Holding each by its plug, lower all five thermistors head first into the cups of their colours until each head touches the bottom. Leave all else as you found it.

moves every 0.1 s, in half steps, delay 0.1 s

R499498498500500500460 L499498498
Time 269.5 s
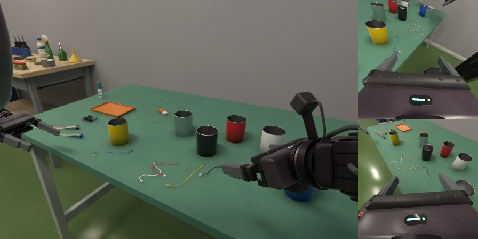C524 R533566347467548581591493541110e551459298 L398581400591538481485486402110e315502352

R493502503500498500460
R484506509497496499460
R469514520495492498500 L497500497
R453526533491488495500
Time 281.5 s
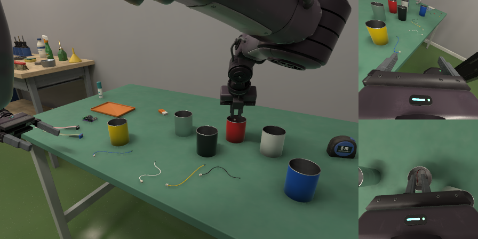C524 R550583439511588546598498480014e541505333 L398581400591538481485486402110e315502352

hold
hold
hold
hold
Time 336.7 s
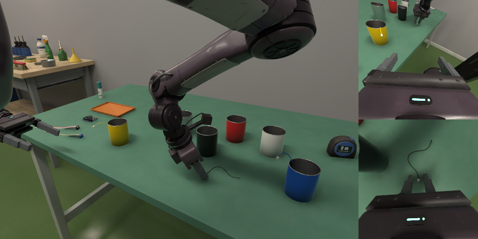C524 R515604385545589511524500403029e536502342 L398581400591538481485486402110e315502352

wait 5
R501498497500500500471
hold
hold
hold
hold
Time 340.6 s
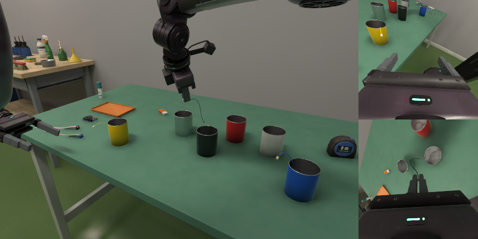C524 R505557415517587546526541412005e546485332 L398581400591538481485486402110e315502352

hold
hold
hold
hold
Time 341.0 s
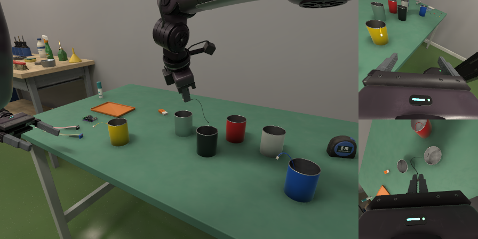C524 R505557415517587546526541412005e546485332 L398581400591538481485486402110e315502352

hold
hold
hold
hold
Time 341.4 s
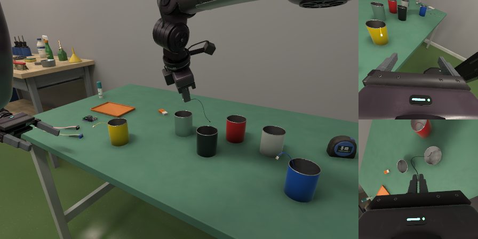C524 R505557415517587546526541412005e546485332 L398581400591538481485486402110e315502352

hold
hold
hold
hold
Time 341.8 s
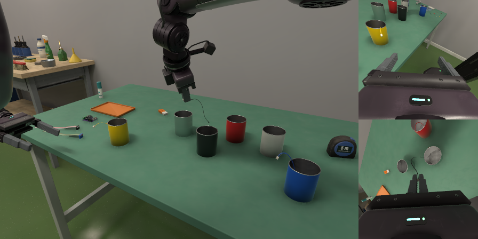C524 R505557415517587546526541412005e546485332 L398581400591538481485486402110e315502352

hold
hold
hold
hold
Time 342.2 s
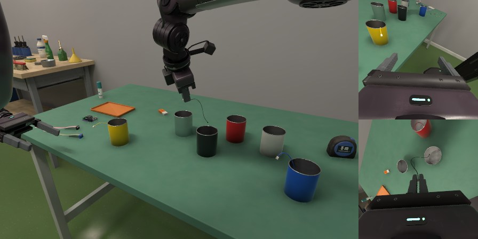C524 R505557415517587546526541412005e546485332 L398581400591538481485486402110e315502352

hold
R499504498
R499510498
R501520497
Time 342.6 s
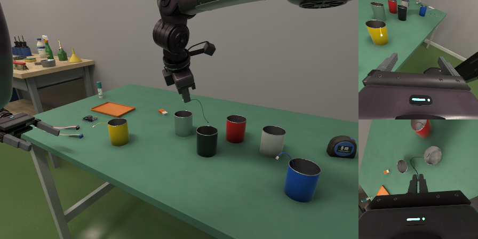C524 R505558415517587546526541412005e546485332 L398581400591538481485486402110e315502352

R503528497
R505536491
R512540486
R518538481
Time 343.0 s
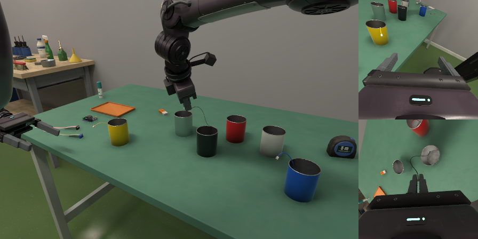C524 R506565414517587546526541412005e546487332 L398581400591538481485486402110e315502352

R524538475
R527538471
R527536471
R522534475
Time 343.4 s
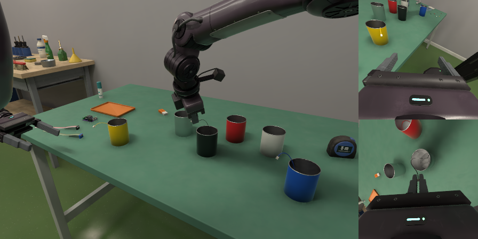C524 R511574409517587546526541412005e548488326 L398581400591538481485486402110e315502352

R517532480
R511528489
R501520497
R496512500
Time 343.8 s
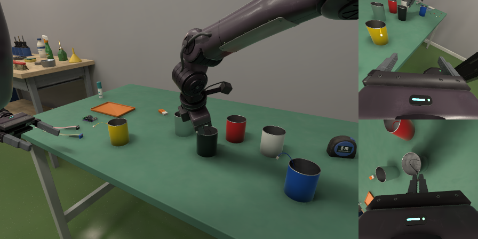C524 R515581406517587546526541412005e550488322 L398581400591538481485486402110e315502352

R494506502
hold
hold
hold
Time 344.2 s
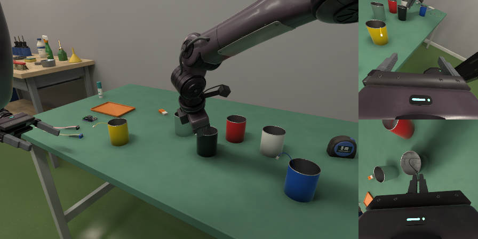C524 R514582407517587546526541412005e549489323 L398581400591538481485486402110e315502352

R499496498500502500527
hold
hold
hold
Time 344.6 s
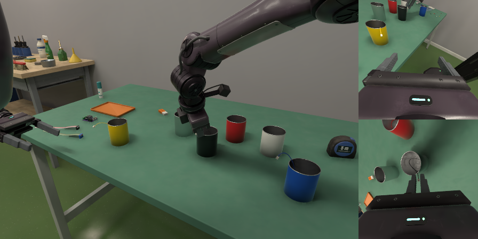C524 R514582407517587546525541412018e549489323 L398581400591538481485486402110e315502352

hold
hold
hold
hold
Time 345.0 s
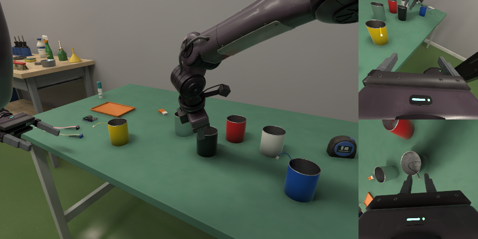C524 R514582407517587545525541412032e549489323 L398581400591538481485486402110e315502352

hold
hold
hold
hold
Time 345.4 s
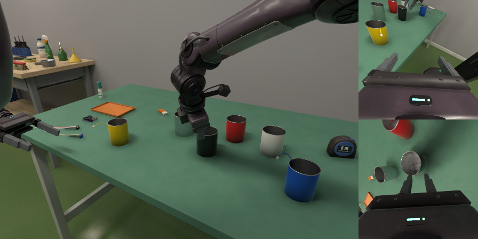C524 R514582407517587545525541412032e549489323 L398581400591538481485486402110e315502352

R497488493502498499513
R494476485
R492458475
R486442467
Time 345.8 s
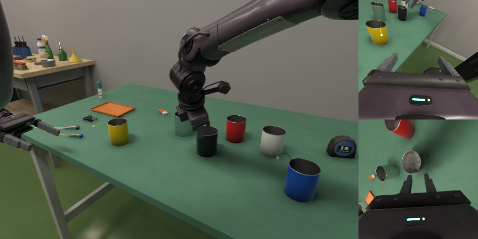C524 R513578405517587546526541413032e550488321 L398581400591538481485486402110e315502352

R484434461
R481432460
R479434461
R478438464
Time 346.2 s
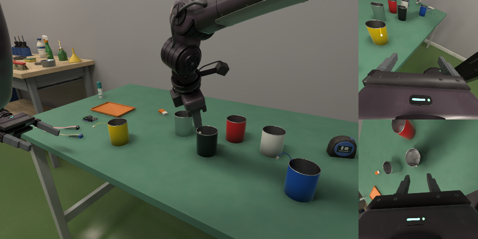C524 R509564397517587547526542413045e551484316 L398581400591538481485486402110e315502352

R484454472
R490472482
R494486492
hold
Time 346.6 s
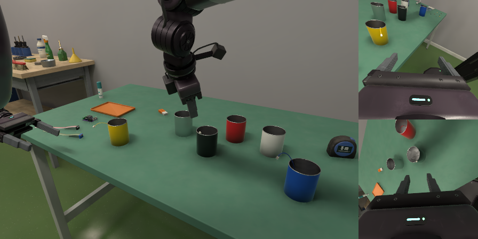C524 R506555392517587546526542413045e552482314 L398581400591538481485486402110e315502352

hold
hold
hold
hold
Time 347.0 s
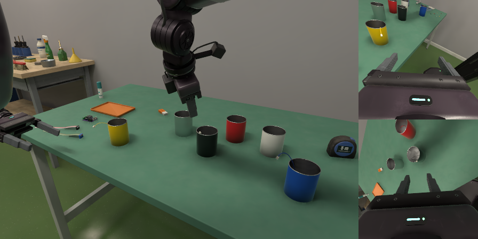C524 R506555392517587546526541413045e552482315 L398581400591538481485486402110e315502352

hold
hold
hold
hold
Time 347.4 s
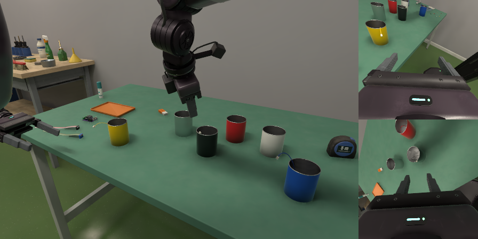C524 R506555392517587546526541413045e552482315 L398581400591538481485486402110e315502352

done
